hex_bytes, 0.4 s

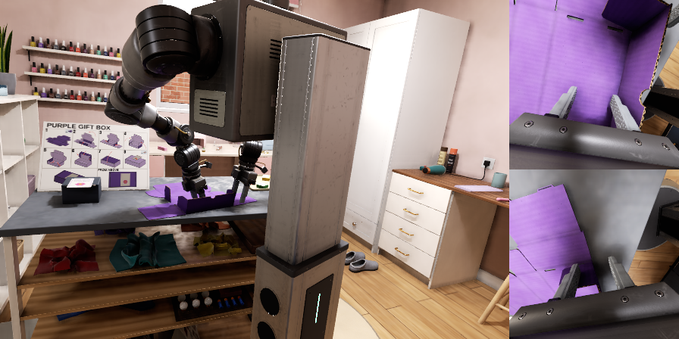R -33 397 1177, -18 98 -6, 62 7 -78, 53. L -177 421 1129, 24 95 19, 62 0 -79, 62. Base. Camera 1238, 2 23 97, 100 -9 0

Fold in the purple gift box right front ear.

5FE7998537F8804804E038008008008008008006F2800800800
